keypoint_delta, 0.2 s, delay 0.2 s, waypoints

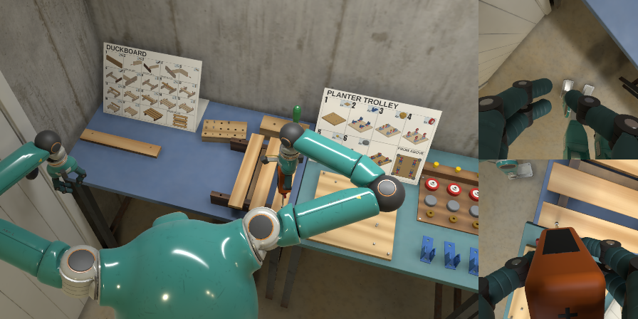R 137 1236 812, -2 100 1, -7 -1 100, 35, tips 0 -24 143, 12 28 146, -12 28 146. L -557 1268 816, 0 100 2, 90 -1 43, 12, tips 0 15 146, 12 -14 147, -12 -14 147. Base. Camera 1483, -1 81 59, 100 1 0

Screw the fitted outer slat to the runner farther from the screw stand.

R501510500499500511502502483t500534483i500469489m500469489 L500500502505500501497500497t500501500i500500500m500500500 B500500500
